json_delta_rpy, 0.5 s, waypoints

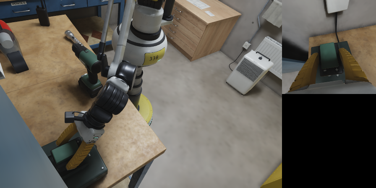R 461 -614 112, 0 -63 -77, -100 -1 1, 68. Camera 736 -611 722, -46 46 -76, 56 82 15

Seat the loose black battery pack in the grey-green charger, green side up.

{"arm": {"position": {"x": -2.2, "y": -7.4, "z": -12.6}, "rotation": {"roll": 0.1, "pitch": 0.0, "yaw": 0.0}, "grip": 0.49}}
